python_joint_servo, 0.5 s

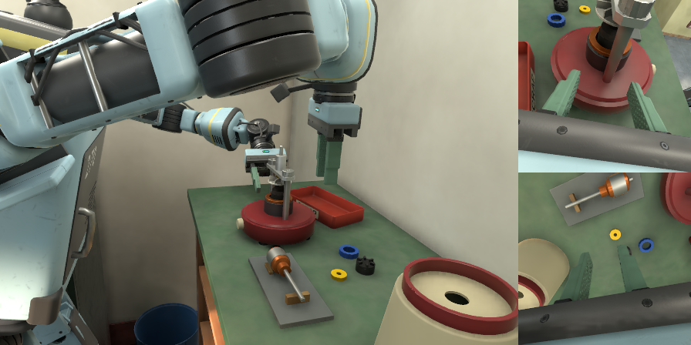R joints 127 36 -104 95 -72 89 63, 486 -188 216, 0 -1 -100, 11 99 -1, 33. L joints 76 48 -72 90 -51 57 -75, 486 119 84, -6 -88 -47, -100 8 -1, 60. Torso joints 491. Base. Camera 221 -726 399, 25 92 -30, 97 -25 3
right.servo_j([2.221, 0.636, -1.813, 1.662, -1.252, 1.554, 1.097])
right.gripper.move(0.033)
left.servo_j([1.324, 0.829, -1.252, 1.578, -0.882, 0.996, -1.304])
left.gripper.move(0.060)
torso.move(0.491)
base.move(0.000, 0.000, 0.000)

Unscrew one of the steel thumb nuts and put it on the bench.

right.servo_j([2.283, 0.324, -1.851, 1.524, -1.129, 1.479, 2.098])
left.servo_j([1.327, 0.831, -1.252, 1.581, -0.882, 0.995, -1.302])
